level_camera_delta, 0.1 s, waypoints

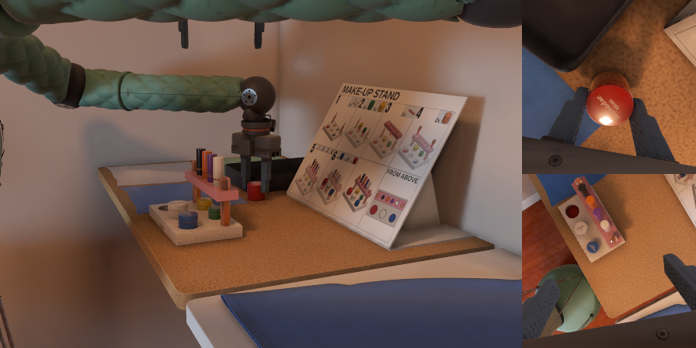R -65 -8 973, -3 93 37, 100 0 8, 108. L -12 320 1312, -1 100 0, 80 1 -60, 42. Base. Camera 354, 0 22 98, 100 0 0

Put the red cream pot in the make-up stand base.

R499500500 L497455500500500499498 B500500500
